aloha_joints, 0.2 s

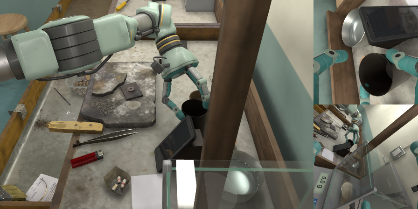R joints 62 49 -29 114 -83 64 -144, 484 -109 1139, 25 96 -14, 94 -20 29, 142, tips 0 -82 147, 71 41 147, -71 41 147. L joints 97 18 113 49 65 128 73, 628 436 896, 42 -65 -64, -90 -21 -38, 70, tips 0 44 147, 34 -20 147, -38 -24 147. Torso joints 257. Camera 539 -103 1370, -1 75 -66, 100 2 0
[1.684, 0.321, 1.980, 0.856, 1.137, 2.241, 1.272, 0.49, 0.000, 0.044, 0.147, 0.034, -0.020, 0.147, -0.038, -0.024, 0.147, 1.084, 0.858, -0.504, 1.987, -1.455, 1.109, -2.516, 1.00, 0.000, -0.082, 0.147, 0.071, 0.041, 0.147, -0.071, 0.041, 0.147, 0.257]

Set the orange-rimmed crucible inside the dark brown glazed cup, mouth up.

[1.685, 0.321, 1.979, 0.855, 1.138, 2.241, 1.272, 0.37, 0.000, 0.038, 0.146, 0.029, -0.017, 0.145, -0.030, -0.016, 0.145, 1.084, 0.858, -0.504, 1.987, -1.454, 1.109, -2.516, 1.00, 0.000, -0.082, 0.147, 0.071, 0.041, 0.147, -0.071, 0.041, 0.147, 0.257]
